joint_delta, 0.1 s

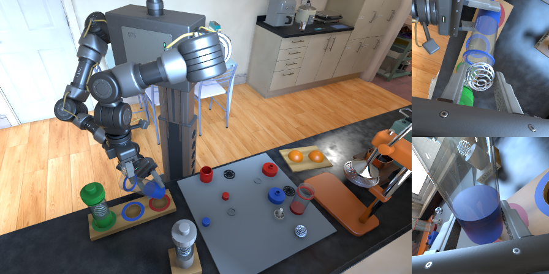R joints 44 8 -97 87 14 -23 -89, 479 184 93, 47 82 -32, 54 -55 -64, 56. L joints 109 15 -115 95 -69 17 -46, 541 136 260, -1 1 -100, 57 82 0, 40. Torso joints 933. Base. Camera 945 514 835, -73 -22 -65, -34 94 5

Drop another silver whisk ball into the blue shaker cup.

R500499500501501499499490 L486477501458501502515496 B500500500
